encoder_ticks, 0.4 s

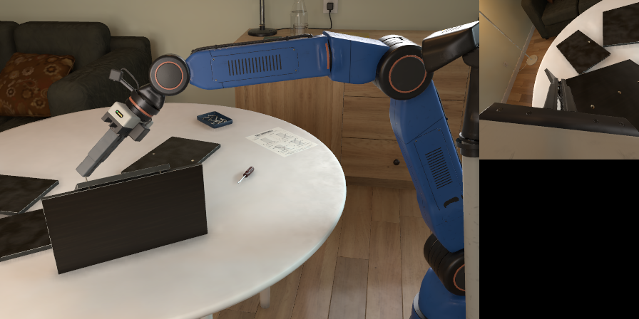R joints -65 17 76 12 41 -159, 614 763 966, 18 71 -68, 67 -59 -45, 7. Camera -438 981 1457, 79 -45 -43, -51 -86 -4
1306,2243,2912,2187,2510,235,7

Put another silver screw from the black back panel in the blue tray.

1311,2247,2893,2189,2525,233,7
